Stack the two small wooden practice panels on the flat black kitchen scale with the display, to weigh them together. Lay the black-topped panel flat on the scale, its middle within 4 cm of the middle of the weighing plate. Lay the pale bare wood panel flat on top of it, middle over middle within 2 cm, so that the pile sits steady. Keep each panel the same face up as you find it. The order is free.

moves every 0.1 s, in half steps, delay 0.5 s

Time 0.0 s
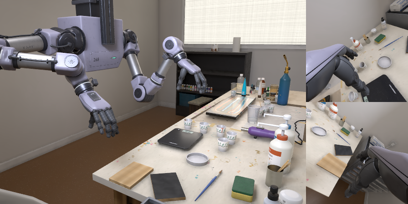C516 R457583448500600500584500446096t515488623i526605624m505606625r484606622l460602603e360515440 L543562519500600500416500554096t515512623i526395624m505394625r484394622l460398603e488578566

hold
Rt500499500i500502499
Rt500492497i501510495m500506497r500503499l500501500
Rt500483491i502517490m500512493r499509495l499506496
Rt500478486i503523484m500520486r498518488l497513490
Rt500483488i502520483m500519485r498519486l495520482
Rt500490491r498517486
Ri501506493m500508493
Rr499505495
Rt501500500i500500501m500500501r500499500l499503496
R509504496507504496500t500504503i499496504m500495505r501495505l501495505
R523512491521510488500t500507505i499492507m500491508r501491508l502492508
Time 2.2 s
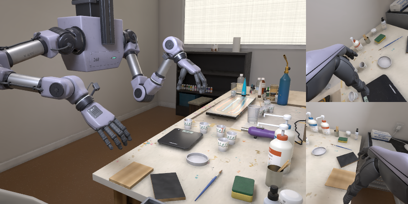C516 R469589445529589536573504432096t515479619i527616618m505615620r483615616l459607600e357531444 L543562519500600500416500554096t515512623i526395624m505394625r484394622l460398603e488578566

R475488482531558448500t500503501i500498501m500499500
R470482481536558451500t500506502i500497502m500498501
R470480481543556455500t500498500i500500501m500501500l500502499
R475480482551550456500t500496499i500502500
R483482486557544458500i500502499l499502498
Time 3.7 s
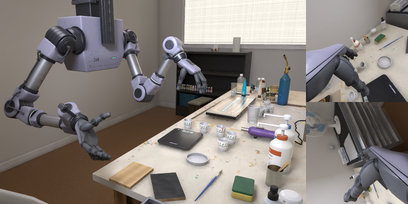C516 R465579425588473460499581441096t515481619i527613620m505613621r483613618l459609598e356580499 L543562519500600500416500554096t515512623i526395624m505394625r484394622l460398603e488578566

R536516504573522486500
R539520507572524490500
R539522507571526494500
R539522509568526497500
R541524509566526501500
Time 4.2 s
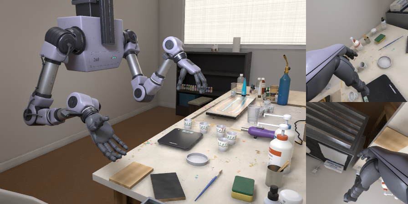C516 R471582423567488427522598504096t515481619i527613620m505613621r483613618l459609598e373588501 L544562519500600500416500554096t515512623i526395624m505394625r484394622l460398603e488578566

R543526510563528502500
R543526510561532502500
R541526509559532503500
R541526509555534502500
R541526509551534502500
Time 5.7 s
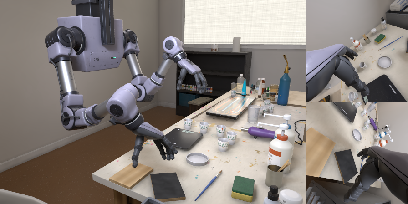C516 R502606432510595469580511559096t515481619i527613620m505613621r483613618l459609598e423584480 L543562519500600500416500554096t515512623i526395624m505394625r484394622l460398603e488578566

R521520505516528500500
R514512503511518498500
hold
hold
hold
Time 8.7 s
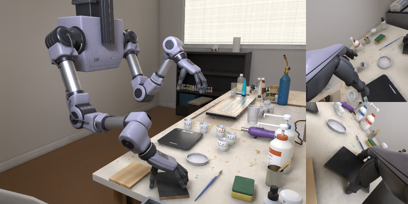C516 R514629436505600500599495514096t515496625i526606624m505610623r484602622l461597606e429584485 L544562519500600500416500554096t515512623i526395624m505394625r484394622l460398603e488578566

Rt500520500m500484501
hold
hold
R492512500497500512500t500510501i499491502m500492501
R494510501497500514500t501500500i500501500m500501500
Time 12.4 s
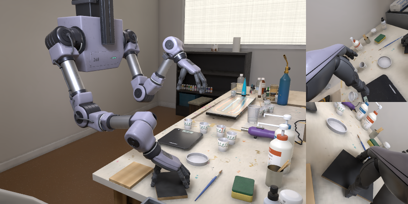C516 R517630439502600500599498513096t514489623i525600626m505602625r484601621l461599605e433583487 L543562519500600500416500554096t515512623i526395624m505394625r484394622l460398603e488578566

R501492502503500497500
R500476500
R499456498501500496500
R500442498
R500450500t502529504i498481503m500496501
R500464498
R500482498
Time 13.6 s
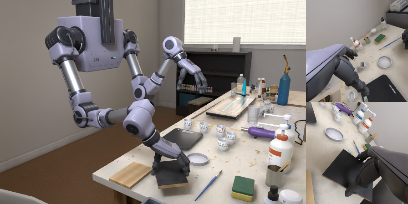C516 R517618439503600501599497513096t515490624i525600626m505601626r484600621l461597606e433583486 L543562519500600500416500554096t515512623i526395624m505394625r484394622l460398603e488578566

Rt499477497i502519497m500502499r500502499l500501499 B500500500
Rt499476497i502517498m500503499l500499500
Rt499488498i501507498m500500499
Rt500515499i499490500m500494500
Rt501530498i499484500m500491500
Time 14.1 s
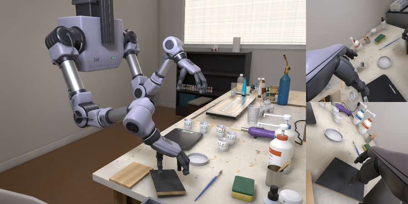C516 R517617439503600501599497513057t516517628i524582629m505596627r485594622l461597606e433583486 L543562519500600500416500554096t515512623i526395624m505394625r484394622l460398603e488578566

hold
hold
Rt500504500
hold
hold
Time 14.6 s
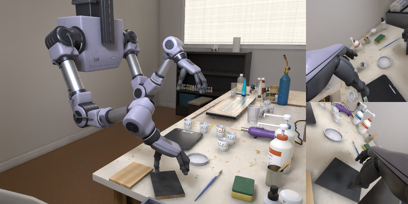C516 R517617439503600501599496513070t515507626i524591626m505594625r485596621l462592608e433582486 L544562519500600500416500554096t515512623i526395624m505394625r484394622l460398603e488578566

hold
hold
hold
hold
hold
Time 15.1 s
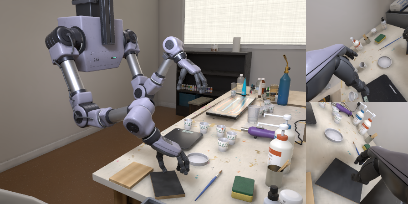C516 R517617439503600501599497513038t516531624i523579626m505588625r485596621l462592608e433583486 L544562519500600500416500554096t515512623i526395624m505394625r484394622l460398603e488578566

hold
Rt499486500i500498499m500489500r501484500l503487502
Rt499483500i500501499m500493500l502491501
Rt499482500i501506500m500499500r501492500l501497500
Rt500486500i501510500m500507500r500504500l499506499
Rt500487500i501511500m500510500r499509500l499507499
Rt500488500i501510500m500511500r499510500l499506499
Rt500490500i501509500m500510500r499509500l499506498
Rl499505498
hold
Rt500497500i500503500m500502500r500503500l499505498
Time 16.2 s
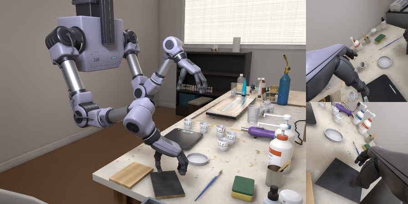C516 R517617439503600501599497513058t515511625i524584626m505584626r486584622l464586609e433583486 L544562519500600500416500554096t515512623i526395624m505394625r484394622l460398603e488578566

R498502500500500502500t500494500i501506500m500505500r499506500l499506497
R496506501t500492499i501507499m500509500r499507500l499507497
R496508501500498502500t500491497i501509497m500511498r499510499l498508496
R493510503t500490495i501510495m500511496r499511497l497513493
R490512500500496500500t500490495i501510495m500508496r499509496l498509494
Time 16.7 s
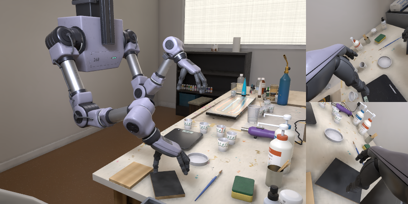C516 R517617439503600501599497513084t515497625i525596626m505597626r485596622l462592608e433583486 L544562519500600500416500554096t515512623i526395624m505394625r484394622l460398603e488578566

R487514501t500494497i501508496l499506496
R489514502500498500500i501506497
R493510503500498500500l499504497
R496508501
R496504499
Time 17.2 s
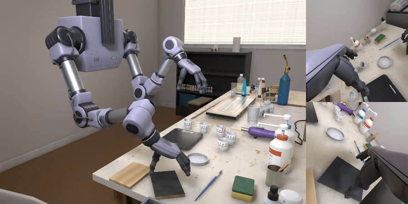C516 R516619439502600501599498514096t515484621i526606624m505610623r483610620l460605602e433583486 L544562519500600500416500554096t515512623i526395624m505394625r484394622l460398603e488578566

hold
hold
R500512500498498500500
R498522500
R498530500
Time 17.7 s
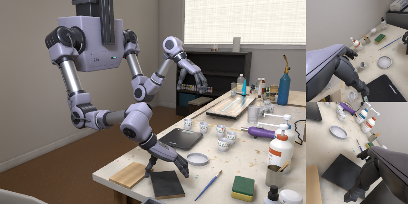C516 R514622439502600501599498516096t515480619i526609623m505613621r483613618l459608599e430584486 L544562519500600500416500554096t515512623i526395624m505394625r484394622l460398603e488578566

R500534498
R500528500
R500520500
hold
hold
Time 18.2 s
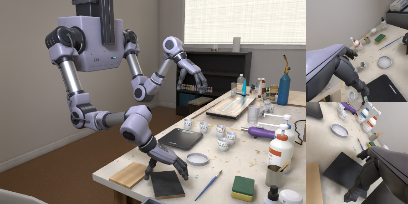C516 R513625439502600500599498517096t515480619i526609623m505613621r483614618l459608599e430584487 L544562519500600500416500554096t515512623i526395624m505394625r484394622l460398603e488578566

R500500500
Rt501504502i499493502m500496502r500497502l502492505
Rt501508504i499492503m500493504r501493504l502490506
Rt500510505i500498501m500490504r501490504l502493504
Rt500511504m500489502r501489502l501497502
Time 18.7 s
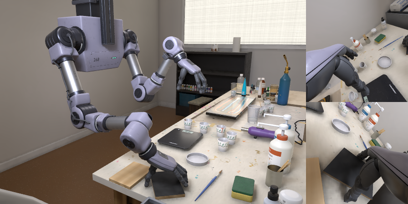C516 R513631439502600500599498517096t515480619i526609623m505613621r483614618l459608599e430584487 L544562519500600500416500554096t515512623i526395624m505394625r484394622l460398603e488578566

Rt500499500i500501500m500496501
Rt500509502i500493502m500500501r500498500
Rt500522504i499487504m500498501r500496501
R500502502t500532504i499483504m500495501r500494501
Rt501529503m500493500
Rt501532504i498479502m500489500l500499501
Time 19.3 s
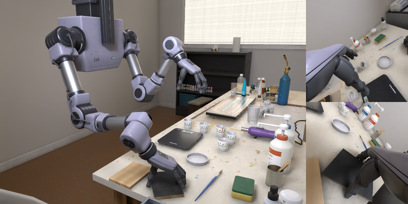C516 R513631439502600500599498517096t515488623i526605625m505604625r484603622l461597606e430584487 L544562519500600500416500554096t515512623i526395624m505394625r484394622l460398603e488578566

Rt502532504r500493501l501497501
Rt502533504m500491500
Ri499482502
R498498500
R498486500502500499500
R500470500
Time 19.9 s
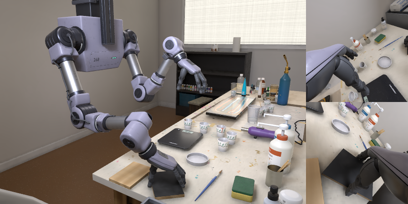C516 R513630439503600500599498517096t514491624i526602626m505602626r484602621l461597606e430584487 L544562519500600500416500554096t515512623i526395624m505394625r484394622l460398603e488578566

R500452500
R502450500
R500462498
R500476498
R500488500
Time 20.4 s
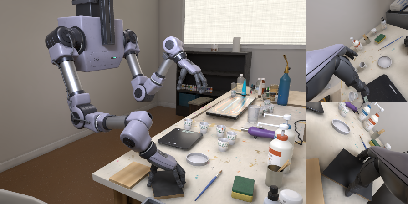C516 R513629439502600500599498517095t514490624i525600625m505601625r484601621l463591608e430584487 L544562519500600500416500554096t515512623i526395624m505394625r484394622l460398603e488578566

hold
Rt503533504
hold
B500502500
B498509500
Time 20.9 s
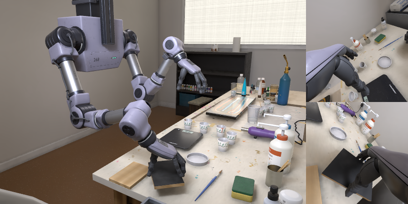C516 R513619439503600500599497517095t514490624i525600625m505601625r484601621l463591608e430584486 L544562519500600500416500554096t515512623i526395624m505394625r484394622l460398603e488578566

B496519500
B494529500
B493538500
B491546500
B490552500
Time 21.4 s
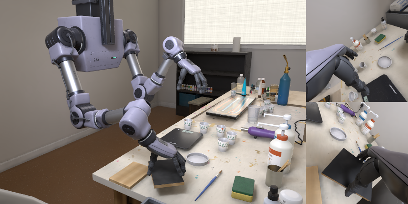C516 R513619439503600501599497517095t515490624i525600625m505601625r484601621l463591608e430584486 L544562519500600500416500554096t515512623i526395624m505394625r484394622l460398603e488578566

B489558501
B488562501
B487566500
B487567500
B487567500
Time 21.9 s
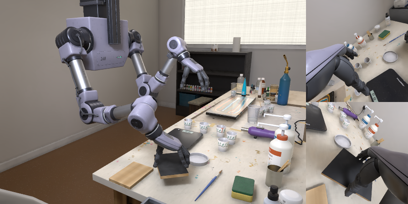C516 R519619455503600501599497517095t515490624i525600625m505601625r484601621l463591608e436584502 L550562535500600500416500554096t515512623i526395624m505394625r484394622l460398603e494578582

B488564500
B488561500
B489556500
B490551500
Rt501532504i499482503r500494501 B492543501
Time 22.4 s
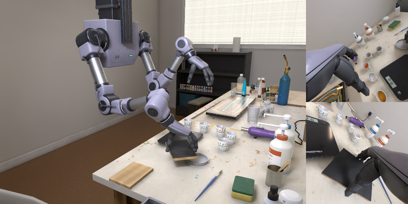C516 R532619488503600501599497517095t516490624i525600625m505601625r484601621l463591608e449584534 L563562568500600500416500554096t515512623i526395624m505394625r484394622l460398603e507578615

B494534501
B495526500
B497516500
hold
Rt500532504i499482502r500494501
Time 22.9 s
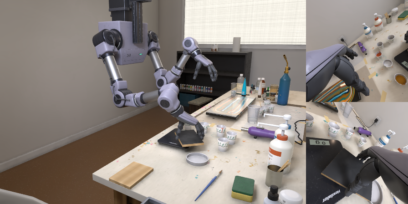C516 R545619519503600501599497517095t516490624i525600625m505601625r484601621l463591608e461584565 L575562599500600500416500554096t515512623i526395624m505394625r484394622l460398603e519578646

hold
hold
hold
hold
hold
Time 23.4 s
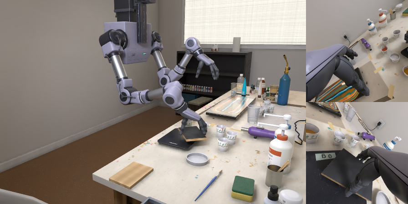C516 R550619530503600501599497517095t515490624i525601625m505601625r484601621l463592608e466584576 L580562610500600500415500553096t515512623i526395624m505394625r484394622l460398603e524578657

R496496501500506500500
R489494504500516500500
R478496507500528500500
R471498510500538502500
R465498510500546502500
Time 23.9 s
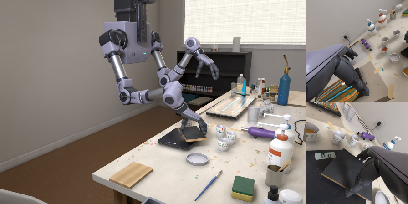C516 R549619530503600501599497517095t514490624i525600625m505601625r484601621l462592608e466584576 L580562610500600500415500553096t515512623i526395624m505394625r484394622l460398603e524578657

R465500510500550500500
R463506510500550500500t502532504i500483502r499494501
R464514512500548500500i500483502r499494501
R471524510498540500500i500483502r499494501
R480532508498528501500t502532504i500482503r499494501
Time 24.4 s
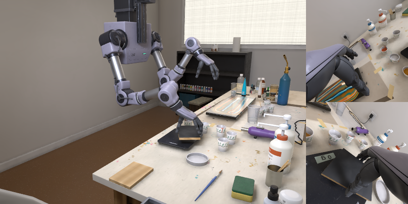C516 R544618531502600500600498493095t514490624i525600625m505601625r484601621l462592608e461587581 L580562610500600500415500553096t515512623i526395624m505394625r484394622l460398603e524578657

R489532504500516502500i500482503r499494501
R496526501i500482503r499494501
Ri500482502m499492501r499494501
Ri500482502m499492501r499494501
Ri500482502m499492501r499494501
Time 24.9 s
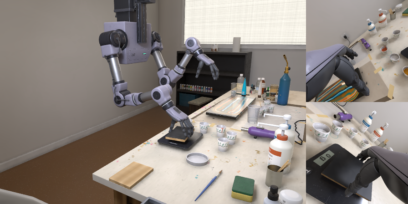C516 R535622534503600499588497453095t515490624i525600625m505601625r484601621l462592608e454592596 L580562610500600500415500553096t515512623i526395624m505394625r484394622l460398603e524578657

R500502500i500483502r499494501
Rt501524504i500487502m500494500r499495501
R500502500t500508502i500496501m500498500r500498500l500501500
R500504500t500499500i500501500m500501500r500501500
hold
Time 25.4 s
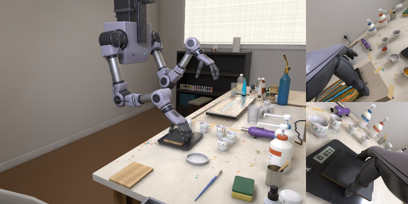C516 R534626534502600499586498448095t515490624i525600625m505601626r484601621l462593608e453592599 L580562610500600500415500553096t515512623i526395624m505394625r484394622l460398603e524578657

R500502500i500501500m500501500r500501500l500501500
Rt500501500m500502500r500501500
R500500500t500498499i500501500m500504500r500503500l499502499
Rt500494497i501507497m500509498r499508498l499507497
R500496500t500490494i501510495m500513495r499511496l498511494
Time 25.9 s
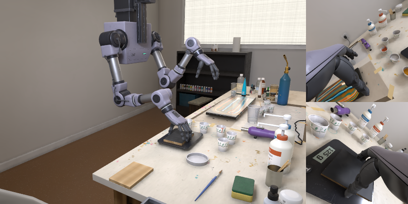C516 R534626534502600499586498449096t515487623i526602625m505601625r484601621l462593607e454592599 L580562610500600500415500553096t515512623i526395624m505394625r484394622l460398603e524578657

R499482498t500494496m500508496l497514492
R496468493500500498500t500498499
R482454471t500501501
R465450447
R452462425l500501499
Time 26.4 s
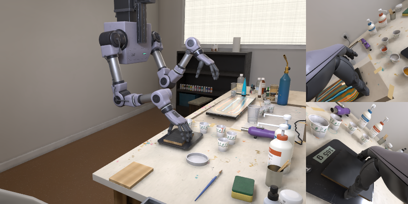C516 R534626534502600499586498449096t515484621i526606624m505608624r484607620l461597606e453592599 L580562610500600500415500553096t515512623i526395624m505394625r484394622l460398603e524578657

R442480413500502500500
R437494407l500501499
R439498408l499503498
R438500406
R438500406
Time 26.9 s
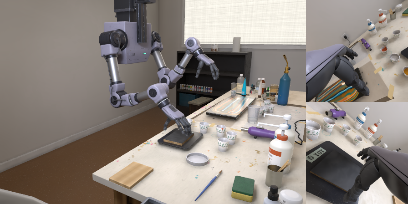C516 R529616526503600499586497449096t515480619i527613620m505614621r483614617l459609599e450592591 L580562610500600500415500553096t515512623i526395624m505394625r484394622l460398603e524578657

R438500406500502500500l500500499
R440500406l500499500
R439500408l500499500
R438500406
R438500406498502500500
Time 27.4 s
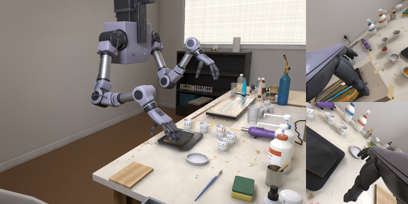C516 R512615501502600499585497448096t515480619i527613620m505614621r483614617l459610598e430584566 L580562610500600500415500553096t515512623i526395624m505394625r484394622l460398603e524578657

R441500410
R442502413l500500501
R447506418500502500500
R461510440
R479512466
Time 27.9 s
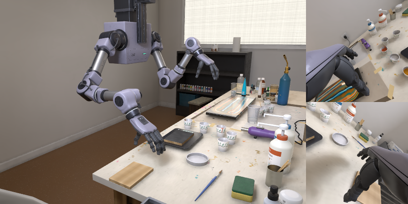C516 R496615476502600499585498447096t515480619i527613620m505614621r483614617l459609598e418569548 L580562610500600500415500553096t515512623i526395624m505394625r484394622l460398603e524578657

R489510485
hold
hold
hold
R498516501
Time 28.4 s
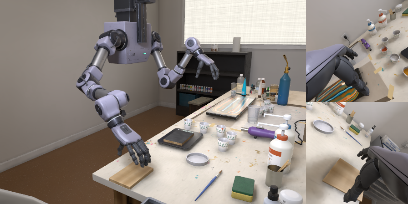C516 R482616456503600499584497446096t515480619i527613620m505614621r483614617l459609599e421560539 L580562610500600500415500553096t515512623i526395624m505394625r484394622l460398603e524578657

R495534503500500502500
R497552505
R497558503
R500546502
R500528500
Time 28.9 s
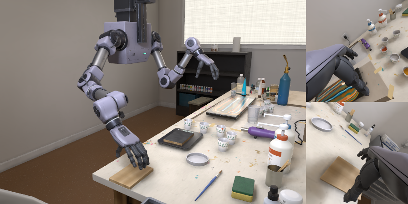C516 R481617454503600499584497446096t515480619i527613620m505614621r483614617l459609599e423560538 L580562610500600500415500553096t515512623i526395624m505394625r484394622l460398603e524578657

R500514500
hold
hold
R500500500t500503501i500499501m500498501r500498501l502493504
Rt500506503i500496503m500494503r501495503l502491506
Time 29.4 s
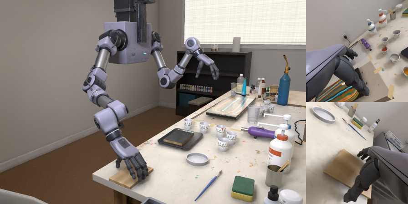C516 R481630455502600499584498446096t515480619i527613620m505614621r483614617l459609599e428563540 L580562610500600500415500553096t515512623i526395624m505394625r484394622l460398603e524578657

Rt500509504i499492504m500491504r501492504l502490506
Rt500510504i499490504m500490503r501490503l502493504
Rt500509503i499494502m500489501r501489502
Rt500507502i500502500m500494501r501494500
Rt500497499i500496501m500500501r500499500l500498501
Rt500509502i499489503m500498501r500498501
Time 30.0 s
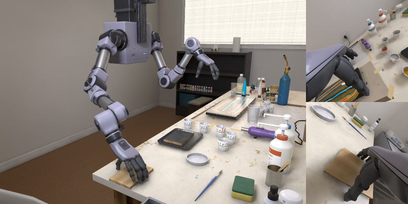C516 R481631455502600499584498446096t515483620i527612621m505612622r483612619l460603603e429564540 L580562610500600500415500553096t515512623i526395624m505394625r484394622l460398603e524578657

Rt500522503i499482503m500494500r500496501
Rt501531503i499482502m500492500r500495501
hold
Rt501535504i498479501m500488500l500498501
Rt501532504l501496501
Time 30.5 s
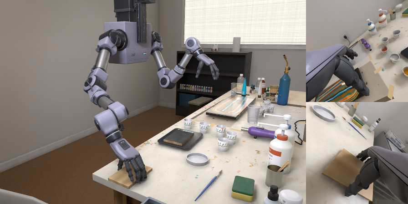C516 R481631455502600499584498446096t515489623i526605624m505602625r484602621l462595607e429564540 L580562610500600500415500553096t515512623i526395624m505394625r484394622l460398603e524578657

Rt501532504i499480501m500489500
Rt501532504i499482502m500490500
Rt501531504i499483502m500491500
R498494500i499483502
R498482500t501535504i499481502m500490501
R500466500499500498500t501533504i499482502
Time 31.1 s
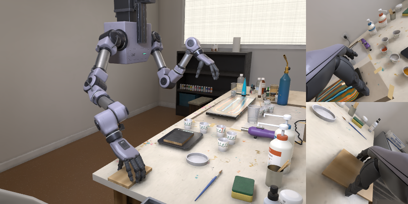C516 R481630455501600499584498446095t515490623i525600625m505600625r484601622l462592608e429564540 L580562610500600500415500553096t515512623i526395624m505394625r484394622l460398603e524578657

R500456500t502532504i499482502
R500460500i499482502
R500470500t502534504i499481502
R500484500t502535504i499480502m500489500
R500494500
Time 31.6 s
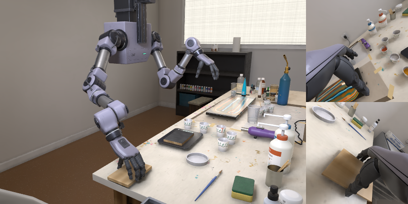C516 R480628455502600499584498446095t514490624i525600625m505600625r484601622l463590608e428563540 L580562610500600500415500553096t515512623i526395624m505394625r484394622l460398603e524578657

hold
hold
R506492510502500500500
R515482522
R527476541
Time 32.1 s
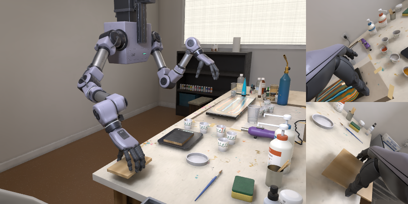C516 R480620455502600498584497446095t514490624i525600625m505600625r484601622l463590608e422561539 L580562610500600500415500553096t515512623i526395624m505394625r484394622l460398603e524578657

R541476561500498500500
R552484576
R558492585
R560498588
R558500587
R560500588t503534504i499480502r499497500
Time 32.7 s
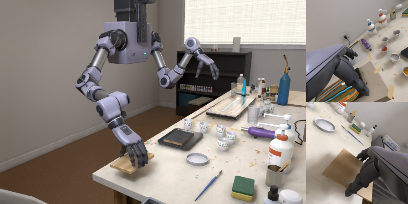C516 R484617460502600499584498446095t514490624i525600625m505600625r484601622l463590608e419562541 L580562610500600500415500553096t515512623i526395624m505394625r484394622l460398603e524578657

R558500587502498500500
R559500590
R560500588500498500500t502535504i499480502r499496501
R562498588
R560498586500498500500
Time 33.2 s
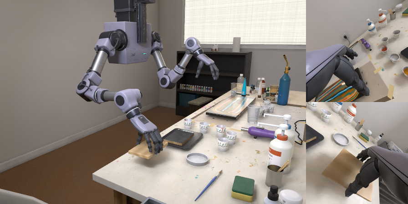C516 R499615483502600499584498447095t514490624i525600625m505600625r484601622l463590608e417571551 L580562610500600500415500553096t515512623i526395624m505394625r484394622l460398603e524578657

R560498586
R558502585502498500500
R556504585
R555508582
R541522561t502534504i499480502r499497500
